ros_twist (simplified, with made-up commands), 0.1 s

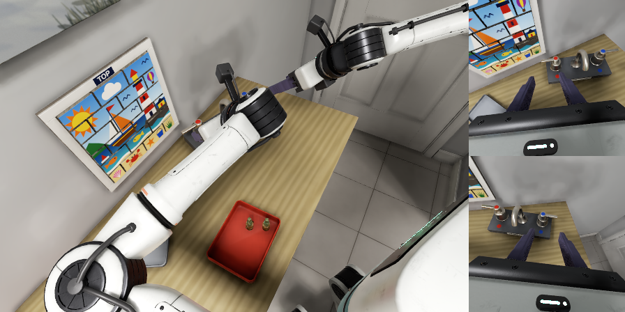R 599 -116 204, 70 8 -71, 12 -99 0, 59. L 575 132 203, 70 8 -71, 11 -99 0, 59. Base. Camera 174 281 660, 52 -28 -81, -54 -84 -6

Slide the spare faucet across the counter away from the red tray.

finished: true
